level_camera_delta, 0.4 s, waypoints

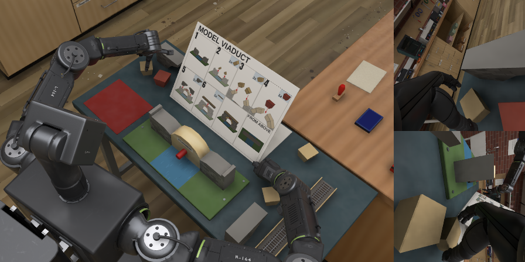R 219 1144 637, 32 78 54, -86 0 52, 63, tips 13 1 105, 20 76 105, 5 77 105, -8 34 55, -18 33 50. L -206 1124 1112, -22 98 -4, 15 -1 -99, 72, tips 13 3 105, 20 -82 105, 5 -82 106, -9 -34 55, -18 -33 50. Base. Camera 1177, -1 82 57, 100 1 0

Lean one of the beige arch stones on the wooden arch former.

R500511500500499500499t500500500i500500500m500500500r500500501l500500500 L500500500500500500501t500501500i500500500m500500500r500500500l500500500 B500500500
